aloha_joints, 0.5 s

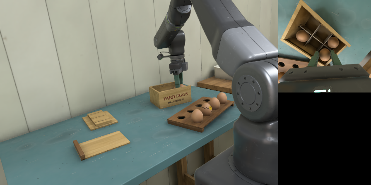R joints 22 58 60 -1 62 -49, 623 -297 78, -1 -1 -100, 47 -88 0, 40. Torso joints 515. Base. Camera -143 460 405, 79 -53 -30, -59 -80 -11
[0.378, 1.013, 1.048, -0.014, 1.089, -0.860, 0.36, 0.515, 0.000, 0.000, 0.000]

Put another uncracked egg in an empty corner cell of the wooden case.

[0.376, 1.027, 1.057, -0.023, 1.064, -0.853, 0.39, 0.515, 0.000, 0.000, 0.000]
